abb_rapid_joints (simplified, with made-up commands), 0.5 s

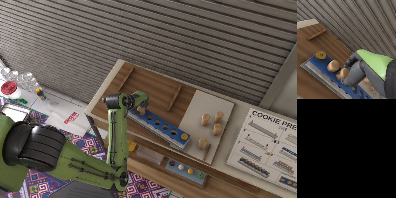R joints 1 25 119 -89 22, 458 -326 116, -6 -20 -98, 94 -33 1, 28, tips 15 25 124, 24 68 125, 6 68 125, -10 42 56. Torso joints 802. Base. Camera -133 -541 1210, 50 15 -85, 22 -97 -4
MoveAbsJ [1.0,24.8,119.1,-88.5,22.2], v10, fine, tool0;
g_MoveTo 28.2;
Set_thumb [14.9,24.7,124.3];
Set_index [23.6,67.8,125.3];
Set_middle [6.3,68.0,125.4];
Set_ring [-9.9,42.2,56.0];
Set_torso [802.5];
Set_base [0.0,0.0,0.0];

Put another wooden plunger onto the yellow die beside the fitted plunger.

MoveAbsJ [0.2,24.5,117.7,-86.0,21.9], v30, fine, tool0;
g_MoveTo 13.7;
Set_thumb [14.9,30.7,123.3];
Set_index [23.6,64.3,124.8];
Set_middle [6.3,64.5,124.4];
Set_ring [-9.9,43.2,56.0];
